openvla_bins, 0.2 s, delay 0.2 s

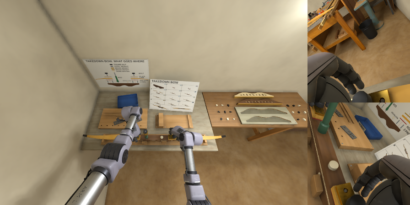R 157 258 850, 0 53 85, -67 -63 39, 44, tips 15 17 124, 23 76 125, 5 77 125, -11 40 64, -27 38 58. L -152 256 850, 0 53 85, -33 -80 50, 46, tips 15 -16 125, 23 -77 126, 5 -77 125, -11 -40 64, -27 -37 58. Base. Head 0 58. Camera 968, 0 -53 -85

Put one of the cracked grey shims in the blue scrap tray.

128 121 117 128 124 122 127 128 128 128 128 128 128 128 128 128 128 128 129 128 128 128 128 128 128 129 100 83 115 128 128 128 128 128 128 128 128 128 128 128 128 128 128 128 128 128 128 128 128
